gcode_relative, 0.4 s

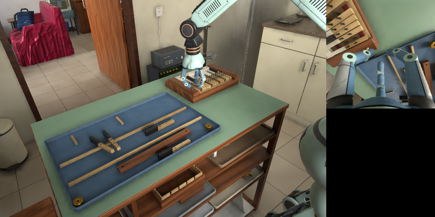R 535 155 932, -1 -7 -100, -56 83 -5, 32, tips 0 -24 147, 21 12 147, -20 12 146. Base. Camera -158 784 1415, 70 -46 -55, -57 -82 -5

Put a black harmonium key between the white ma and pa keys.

G91 G1 X-61.8 Y93.8 Z0.2 A1.2 B-0.2 C19.5 S31.8
